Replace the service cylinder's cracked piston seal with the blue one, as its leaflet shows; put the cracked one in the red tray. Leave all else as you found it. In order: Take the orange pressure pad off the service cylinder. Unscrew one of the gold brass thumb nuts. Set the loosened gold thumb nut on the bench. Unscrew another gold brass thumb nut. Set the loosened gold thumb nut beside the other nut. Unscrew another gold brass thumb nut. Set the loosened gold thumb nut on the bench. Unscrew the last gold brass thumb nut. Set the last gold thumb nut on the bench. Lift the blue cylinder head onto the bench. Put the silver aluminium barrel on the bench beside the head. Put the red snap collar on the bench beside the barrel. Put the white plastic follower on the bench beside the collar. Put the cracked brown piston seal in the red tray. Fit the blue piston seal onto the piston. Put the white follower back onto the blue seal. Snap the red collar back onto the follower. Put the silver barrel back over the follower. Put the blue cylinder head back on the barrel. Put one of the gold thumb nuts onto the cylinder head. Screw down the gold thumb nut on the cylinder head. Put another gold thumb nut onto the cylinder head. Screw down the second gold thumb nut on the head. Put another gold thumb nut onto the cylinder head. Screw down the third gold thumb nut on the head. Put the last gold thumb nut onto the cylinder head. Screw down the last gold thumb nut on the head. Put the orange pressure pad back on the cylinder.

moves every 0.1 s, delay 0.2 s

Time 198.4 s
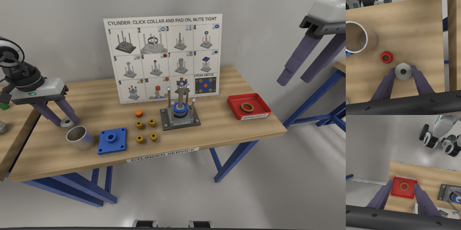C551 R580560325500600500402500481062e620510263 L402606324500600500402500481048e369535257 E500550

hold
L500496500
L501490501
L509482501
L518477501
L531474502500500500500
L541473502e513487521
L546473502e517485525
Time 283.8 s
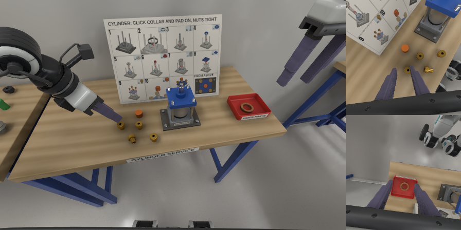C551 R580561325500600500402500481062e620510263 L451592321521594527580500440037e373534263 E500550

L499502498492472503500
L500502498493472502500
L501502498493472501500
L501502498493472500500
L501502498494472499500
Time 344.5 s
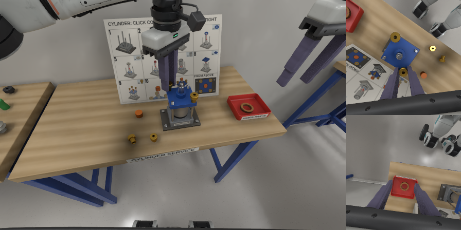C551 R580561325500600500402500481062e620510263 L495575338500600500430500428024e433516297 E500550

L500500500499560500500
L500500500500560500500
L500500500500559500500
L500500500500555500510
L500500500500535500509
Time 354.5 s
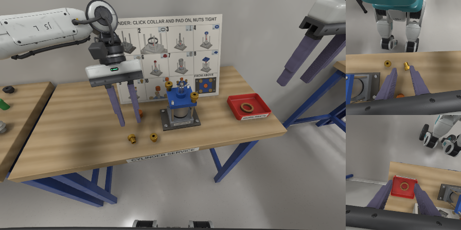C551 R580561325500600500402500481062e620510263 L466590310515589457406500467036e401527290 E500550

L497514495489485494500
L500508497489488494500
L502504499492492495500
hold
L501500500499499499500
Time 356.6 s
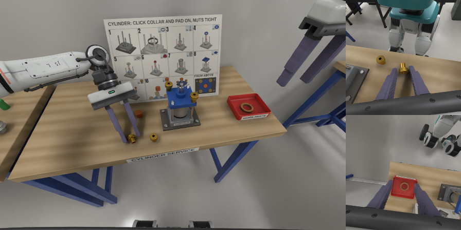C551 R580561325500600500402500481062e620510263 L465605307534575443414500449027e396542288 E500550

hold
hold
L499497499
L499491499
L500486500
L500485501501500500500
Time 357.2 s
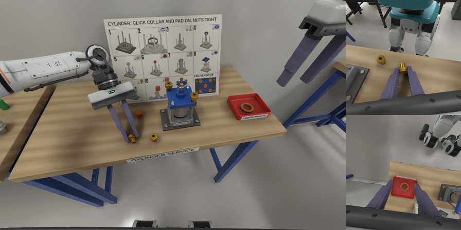C551 R580561325500600500402500481062e620510263 L464605307533575443414499449023e396542287 E500550

L500491502506499503500
L499497502511499506500e491484495
L498500504516498510500
L497500506520497512500
L497501506523497514500
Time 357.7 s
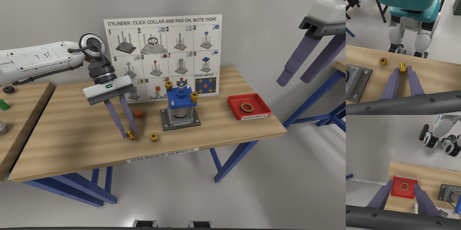C551 R580561325500600500402500481062e620510263 L464600307530581450414500448023e394537286 E500550

L496500507524497516500
L496499507525497517500
L496498508527497518500
L496498507527497519500e521475509
L496498507526497519500e532477514
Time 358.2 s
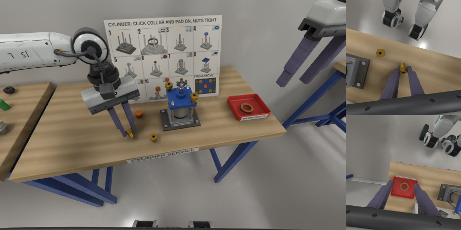C551 R580561325500600500402500481062e620510263 L462601311506599491417500444023e392526283 E500550

L495498507525497519500e539482517
L495498506524497518500
L496498505522497517500
L497498505520497515500
L497498503516498513500
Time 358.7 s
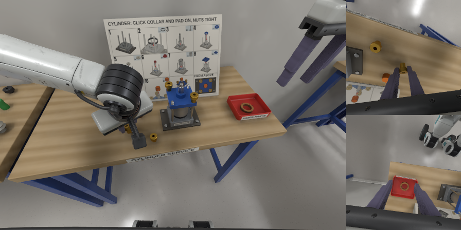C551 R580561325500600500402500481062e620510263 L460599314471588538421499439023e409515291 E500550

L498499502512498510500e541498506
L499504501507499506500e529496503
L500509500e516498501
L499509500
L500506500
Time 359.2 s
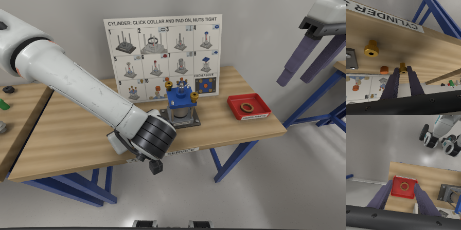C551 R580561325500600500402500481062e619510263 L459599316452566558423500436023e431514296 E500550

hold
L500501500
hold
hold
hold
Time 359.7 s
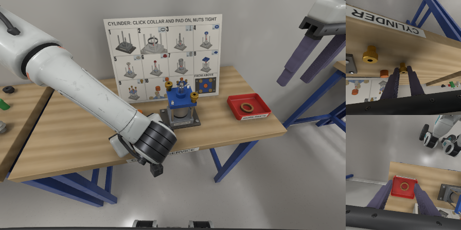C551 R580561325500600500402500481062e620510263 L459602316452566557423499436023e433514297 E500550

L500501500500500500514
hold
hold
hold
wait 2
L500499500
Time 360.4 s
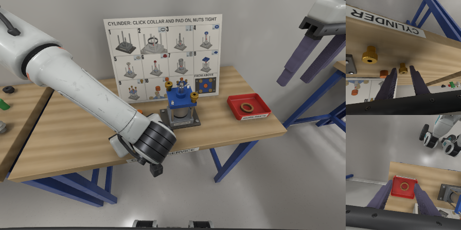C551 R580561325500600500402500481062e620510263 L458602316452566557423499436037e433514297 E500550

L500494500
L500488500
L500484500
L500484499500499499500
L500490498496495496500
L500497497491490492500
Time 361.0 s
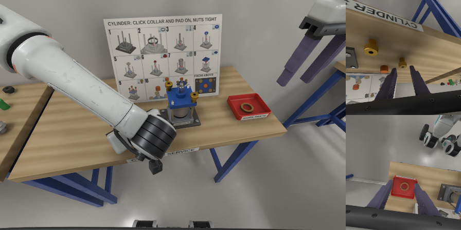C551 R580561325500600500402500481062e620510263 L459597316452567557423500436037e431511296 E500550

L500501497490487490500
L500501496490485490500
L501501496491483490500
L501500496493482490500
L500500496494480490500
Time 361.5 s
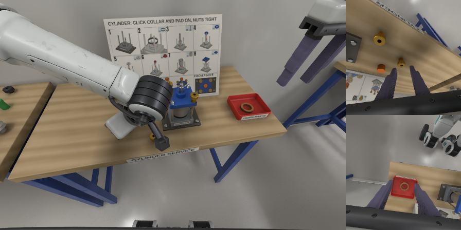C551 R580561325500600500402500481062e620510263 L459596314454581535439499421037e422511294 E500550

L501500496495479490500
L501500497497477490500
L501499497498476490500
L502499497498475491500
L501499498499474492500e488502496
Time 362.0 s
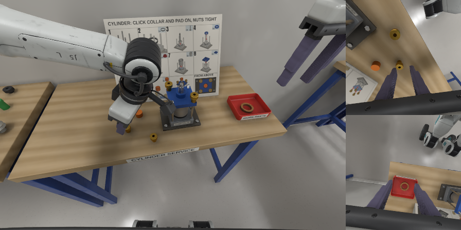C551 R580561325500600500402500481062e620510263 L459596312462592510475500403037e414514293 E500550

L501499499500473492500
L501499499501472492500
L502500499502472493500
L502499500502471494500
L502499500503470494500
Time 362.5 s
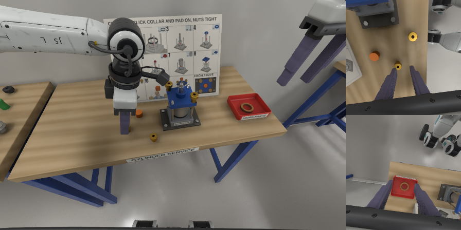C551 R580561325500600500402500481062e620510263 L460595311476597494525500403037e408516291 E500550

L501500501503470495500e487499493
L500500501503470496500
L500500502503469497500
L501501502504469497500
L500500502504469498500
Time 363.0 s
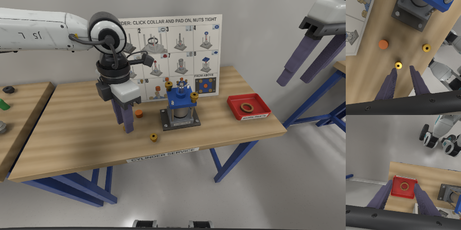C551 R580561325500600500402500481062e620510263 L461595312491599489574500432037e401517287 E500550

L500500502503469499500e493495494
L500501502503469499500
L500501502503469499500
L499501502503470500500
L499501502503470501500
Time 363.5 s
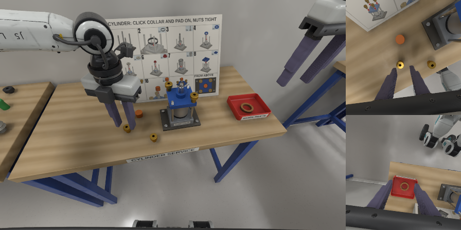C551 R580561325500600500402500481062e620510263 L461595313499600493599500485037e396515284 E500550

L500501502502470501500
L499501502502471500500
L499501502502472500500
L499502501501473501500e501493498
L499502501501474501500
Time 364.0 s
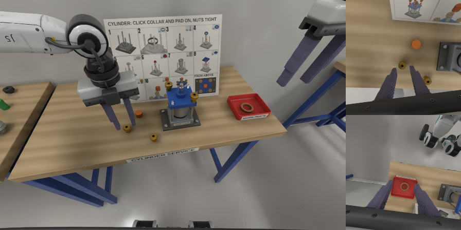C551 R580561325500600500402500481062e620510263 L460596314501600498592500540037e394514282 E500550

L499501501501474501500
L499502501500475501500
L499502501500477500500
L500501501500478500500
L499501501500480501500
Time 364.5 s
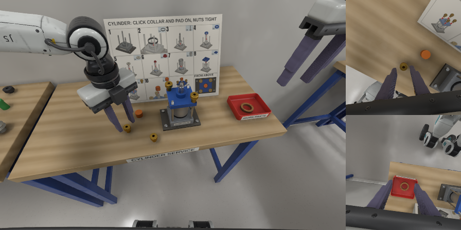C551 R580561325500600500402500481062e620510263 L460597315500600499562501578037e395512282 E500550

L499502501500481501500
L500502500500483500500
L500502500501485500500
L500501500500491500500
hold
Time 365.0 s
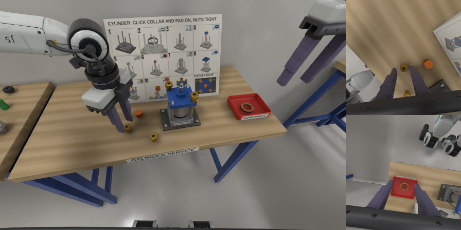C551 R580561325500600500402500481062e620510263 L460598315500600499530501595037e395511282 E500550

L500500500500500500500
hold
hold
L500501500500495500500
L500501500500491500500
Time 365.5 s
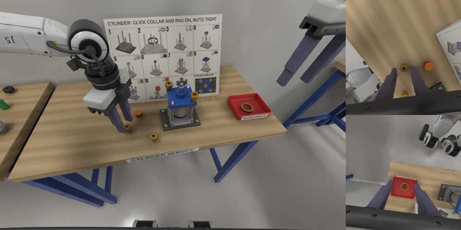C551 R580561325500600500402500481062e620510263 L460598315500600500525500597037e395511282 E500550

L500501500500494500500
hold
hold
L499504501
L499509502
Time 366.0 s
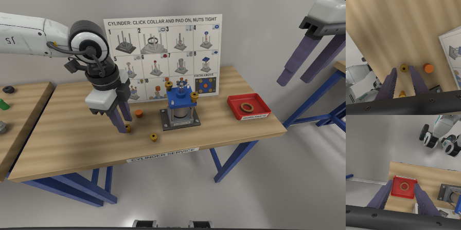C551 R580561325500600500402500481062e620510263 L460598315500600500517500599037e395511282 E500550

L499513501
L500515500e502503503
L500512500
L500507500
L500504500
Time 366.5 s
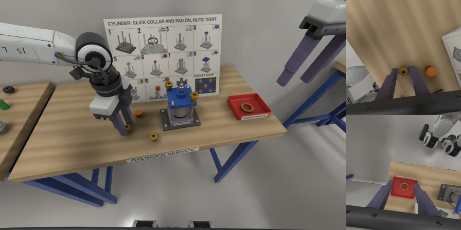C551 R580561325500600500402500481062e620510263 L459604315500600499517501599037e396513283 E500550

hold
hold
L500499500500500500463
hold
hold
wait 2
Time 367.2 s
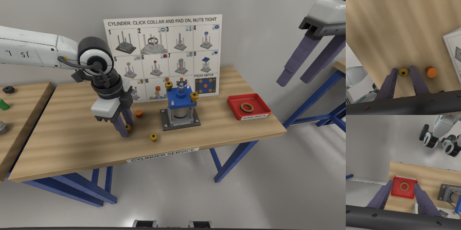C551 R580561325500600500402500481062e620510263 L459605315500600500517500599037e396514283 E500550

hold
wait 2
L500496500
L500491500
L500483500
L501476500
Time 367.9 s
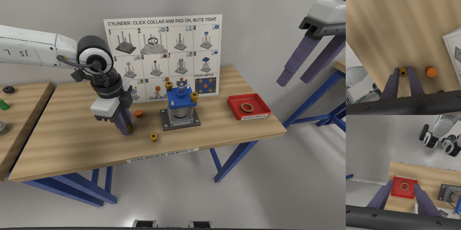C551 R580561325500600500402500481062e620510263 L459604315500600500517500599024e396513283 E500550

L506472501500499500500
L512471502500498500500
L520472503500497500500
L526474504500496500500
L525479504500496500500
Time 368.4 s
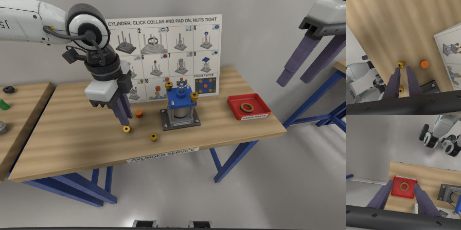C551 R580561325500600500402500481062e620510263 L463590316500600500515500599008e397508282 E500550

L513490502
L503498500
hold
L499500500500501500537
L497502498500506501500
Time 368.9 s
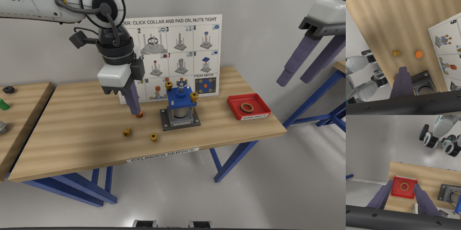C551 R580561325500600500402500481062e620510263 L471584317500600500511500599000e404504284 E500550

L494505496500512502500
L492507495501517503500
L491507495501520504500
L491507495501523504500
L492507495502525504500
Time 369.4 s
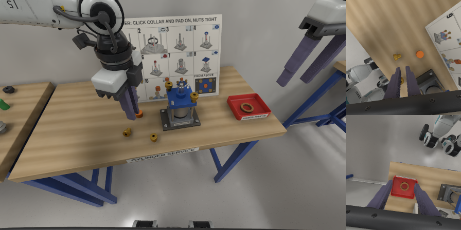C551 R580561325500600500402500481062e620510263 L468586315497600501530500595025e403505284 E500550

L492507496504526505500
L492507496504528505500
L492508496504529505500
L492508497506529505500e492500495
L493508497507529504500e490500493
